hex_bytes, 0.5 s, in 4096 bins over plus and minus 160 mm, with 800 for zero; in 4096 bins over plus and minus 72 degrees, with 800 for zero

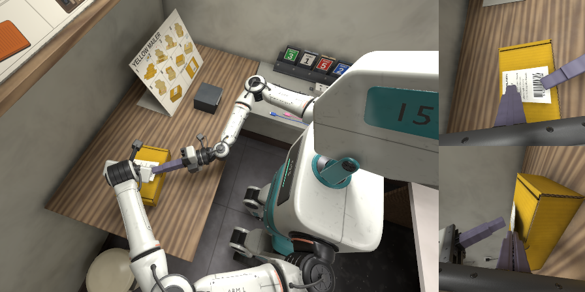R -170 777 294, -94 22 -25, 23 97 -4, 0. L -247 759 289, -19 90 40, 97 24 -7, 0. Base. Camera 874, 8 88 47, 100 -9 0

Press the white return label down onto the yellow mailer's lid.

8048047FF800800800FFF7E584D90F800800800FFD800800800
